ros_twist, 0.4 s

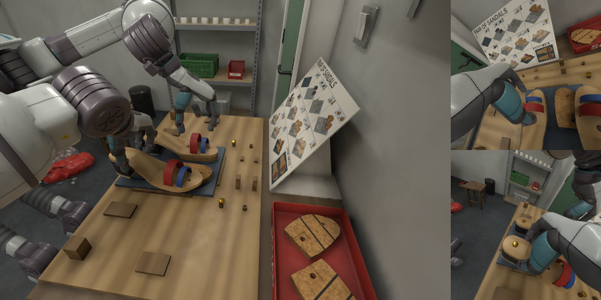R 630 -13 113, -21 5 -98, 7 100 3, 51, tips 21 20 153, 28 92 154, 5 92 154. L 760 128 134, -9 -5 -100, -88 -46 10, 43, tips 22 -13 155, 22 -98 155, 9 -54 91. Base. Camera 949 -414 463, -15 79 -59, 98 19 0

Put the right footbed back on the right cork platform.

right_twist: {linear: {x: -0.005, y: 0.061, z: -0.014}, angular: {x: 0.00, y: -0.05, z: 0.29}}
right_gripper: {position: 0.036}
right_thumb: {thumb_x: 0.000, thumb_y: 0.000, thumb_z: 0.000}
right_index: {index_x: 0.000, index_y: 0.000, index_z: 0.000}
right_middle: {middle_x: 0.000, middle_y: 0.000, middle_z: 0.000}
left_twist: {linear: {x: 0.000, y: 0.000, z: 0.000}, angular: {x: 0.00, y: 0.00, z: 0.00}}
left_gripper: {position: 0.058}
left_thumb: {thumb_x: 0.000, thumb_y: -0.001, thumb_z: 0.000}
left_index: {index_x: 0.000, index_y: 0.000, index_z: -0.001}
left_middle: {middle_x: -0.002, middle_y: 0.000, middle_z: 0.001}
cmd_vel: {linear: {x: 0.000, y: 0.000}, angular: {z: 0.000}}
